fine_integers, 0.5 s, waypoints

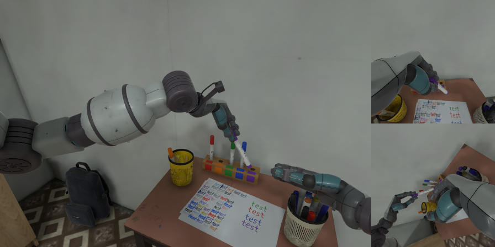R 640 -245 249, -11 99 0, 81 9 -57, 39, tips 21 28 154, 33 88 154, 9 88 154. L 734 -58 254, 24 -47 -85, -92 -40 -4, 3, tips 20 -42 154, 35 -67 156, 8 -66 154. Base. Camera 182 -328 595, 68 58 -45, 64 -77 -2
64021,-24522,24889,-13832,-8238,-6600,3943,2107,2801,15357,3328,8790,15420,882,8779,15396,73399,-5790,25379,23226,-15398,6894,343,2037,-4245,15353,3475,-6676,15578,841,-6579,15409,0,0,0

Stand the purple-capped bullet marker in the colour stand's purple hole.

64021,-24515,24817,-13835,-8232,-6596,3952,2122,2813,15359,3325,8764,15429,877,8742,15396,76590,-9126,22971,25447,-18529,5673,0,2282,-5759,14903,3212,-5645,15206,803,-6073,15138,-2,11,-1
